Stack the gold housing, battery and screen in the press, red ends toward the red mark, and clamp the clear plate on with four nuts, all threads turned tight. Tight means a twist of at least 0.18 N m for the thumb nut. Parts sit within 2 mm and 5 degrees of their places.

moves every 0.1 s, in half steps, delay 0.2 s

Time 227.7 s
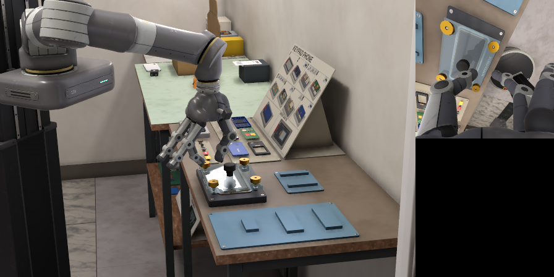C518 R497654680500600500408500460030t500472676i530623659m500526678r470623658e425555619

R492530556501532502500
R497546524503514501500i500503497
R498542504502504499500
R499526498r500503497
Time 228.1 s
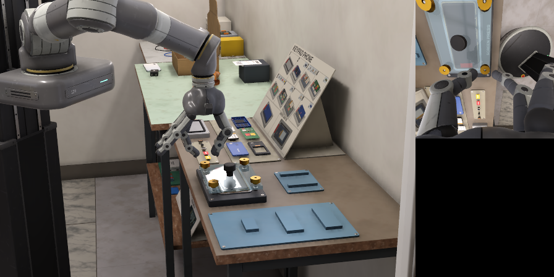C518 R494657697500600499400500493030t500472676i530622659m500526678r470622659e438549626

R500512500
R500504500
hold
hold
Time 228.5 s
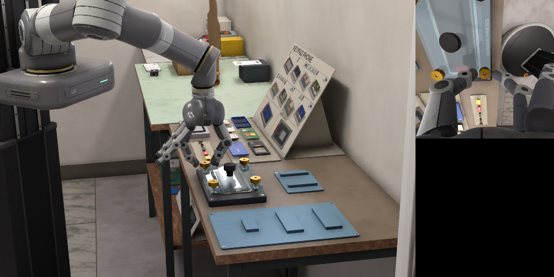C518 R494664697500600500400500495030t500472676i530622659m500526678r470622659e440553626

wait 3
Rt500505500i500502498m500495500r500503497
R500500500500498500500
Rt500505500m500495500
Rt500501500i500503497m500499500r500503497
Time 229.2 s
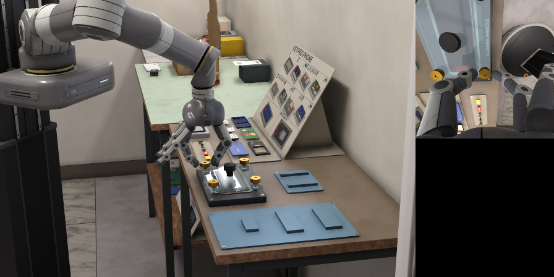C518 R494664697500600500400500494029t500473676i530622659m500525678r470622659e440553626

R500500500500504500500t500509497i500502498m500485495r500501499e499506498
R500500500500508500500t500519492i500498501m500471487r500498502
R500500500500522500500t500526488i500495504m500461480r500494504
R500500500500536500500i500493505m500463480r500492506
